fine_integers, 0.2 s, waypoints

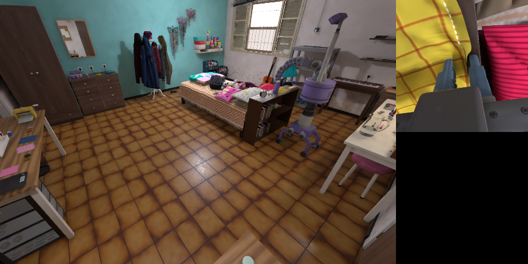R 634 -47 799, 0 0 -100, 100 4 0, 22. Base. Camera -913 2603 1705, 70 -47 -54, -56 -83 -1
63406,-4691,79905,21712,22664,17,2245,0,0,0

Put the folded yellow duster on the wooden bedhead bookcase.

64306,-4668,79961,21706,22668,20,2244,7,11,2
